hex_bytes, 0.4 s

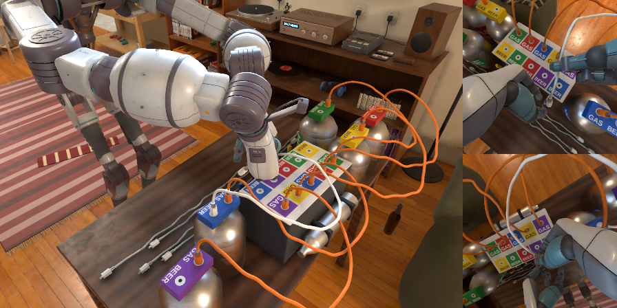R 100 490 607, 27 52 81, -4 85 -53, 0, tips 22 51 154, 24 68 156, 9 56 79. L 32 553 666, -47 78 -41, -80 -57 -17, 9, tips 21 -38 153, 24 -79 155, 8 -54 93. Base. Camera 781, -1 63 78, 100 1 0

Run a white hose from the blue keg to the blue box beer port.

800800800800800800FFF8008008008008008008008008008BB7FD88E8D58086A9ED5800800800800800800800800800800800800
